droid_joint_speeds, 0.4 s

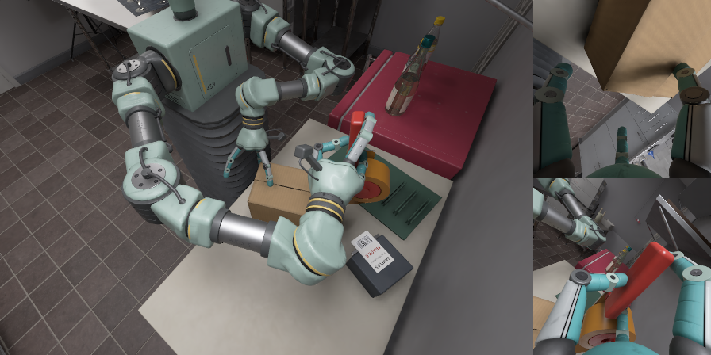R joints 94 34 -96 55 -26 101 137, 573 -98 396, -26 97 1, 95 25 17, 63, tips 0 0 133, 50 32 146, -51 30 147. L joints 76 3 -87 126 -155 102 79, 329 -141 126, 20 -42 -89, 96 -11 27, 142, tips 0 82 147, 71 -41 147, -71 -41 146. Torso joints 407. Base. Camera 661 -438 754, -37 41 -83, 79 61 -6

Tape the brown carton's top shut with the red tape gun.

[-0.01, -0.01, 0.00, -0.01, 0.00, 0.00, -0.01, 0.58, 0.000, 0.000, 0.000, 0.000, 0.000, 0.000, 0.000, 0.000, 0.000, 0.00, 0.00, 0.00, 0.00, 0.00, 0.00, 0.00, 0.06, 0.000, 0.000, 0.000, 0.000, 0.000, 0.000, 0.000, 0.000, 0.000, 0.000, 0.000, 0.000, 0.000]
